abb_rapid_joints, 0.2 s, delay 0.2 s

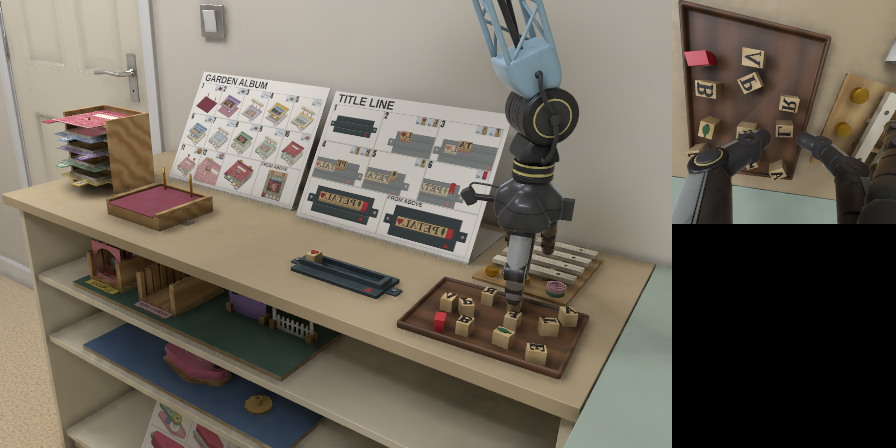R joints 9 86 -7 69 21 25 -60, 782 -167 855, 3 2 -100, 85 53 3, 33, tips 0 -29 176, 30 124 157, 0 27 178, -30 124 157. Torso joints 898. Camera 34 -736 1302, 53 77 -37, 83 -56 2
MoveAbsJ [8.9,86.1,-7.4,69.3,21.1,24.5,-60.3], vmax, fine, tool0;
g_MoveTo 33.0;
Set_thumb [0.0,-29.3,175.7];
Set_index [30.3,124.3,157.0];
Set_middle [0.0,26.9,177.6];
Set_ring [-30.3,124.3,157.0];
Set_torso [898.5];

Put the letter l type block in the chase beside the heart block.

MoveAbsJ [9.0,88.1,-7.4,67.3,21.0,24.5,-60.0], vmax, fine, tool0;
g_MoveTo 33.1;
Set_thumb [0.0,-29.5,175.6];
Set_index [30.3,124.3,157.6];
Set_middle [0.0,27.0,177.5];
Set_ring [-30.3,124.3,157.6];
